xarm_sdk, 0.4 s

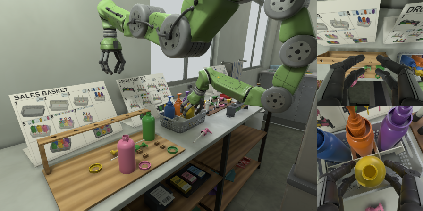R 466 -223 928, 45 -12 -88, -26 -97 0, 64, tips 19 -40 146, 18 40 146, -18 40 146, -18 -40 146. L 662 137 1177, 0 0 -100, -2 -100 0, 26, tips 19 21 147, 18 -21 147, -18 -20 147, -18 21 147. Base. Camera -89 560 1276, 68 -66 -31, -69 -72 0
right.set_servo_cartesian([466.1, -222.8, 927.7, -180.0, -28.1, -15.0])
right.set_gripper_position(433)
right.move_thumb(18.8, -40.2, 146.1)
right.move_index(18.4, 40.1, 146.3)
right.move_middle(-18.4, 40.0, 145.9)
right.move_ring(-18.4, -39.9, 146.3)
left.set_servo_cartesian([662.0, 137.1, 1176.6, 180.0, 0.1, -0.9])
left.set_gripper_position(174)
left.move_thumb(18.5, 21.3, 146.8)
left.move_index(18.4, -20.5, 146.5)
left.move_middle(-18.4, -20.5, 146.5)
left.move_ring(-18.4, 20.9, 146.7)
base.move(0.0, 0.0, 0.0)

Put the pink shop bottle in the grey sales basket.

right.set_servo_cartesian([466.4, -224.5, 985.0, -179.9, -28.0, -15.1])
right.set_gripper_position(440)
right.move_thumb(18.8, -40.4, 146.1)
right.move_index(18.4, 40.4, 146.3)
right.move_middle(-18.4, 41.2, 145.9)
right.move_ring(-18.4, -40.6, 146.3)
left.set_servo_cartesian([662.1, 137.1, 1176.5, 180.0, 0.1, -0.9])
left.set_gripper_position(178)
left.move_thumb(18.6, 21.4, 146.7)
left.move_index(18.4, -21.2, 146.2)
left.move_middle(-18.4, -20.8, 146.6)
left.move_ring(-18.4, 21.4, 146.5)
